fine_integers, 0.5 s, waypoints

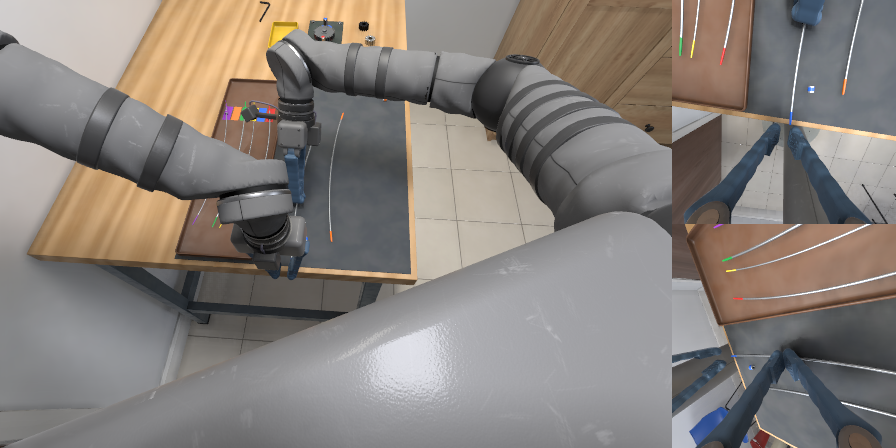R 458 -81 18, -44 23 -87, 77 -41 -50, 0. L 309 -10 33, 0 0 -100, -42 -91 0, 13. Camera 80 -23 605, 43 -17 -89, -36 -93 0
45821,-8082,1766,-22885,-13763,3673,0,30926,-1044,3267,30674,-6783,-29,1300

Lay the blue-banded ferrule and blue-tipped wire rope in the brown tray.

35385,-3198,1246,-22084,-13275,4310,40,30921,-1045,3271,30683,-6784,-23,1300
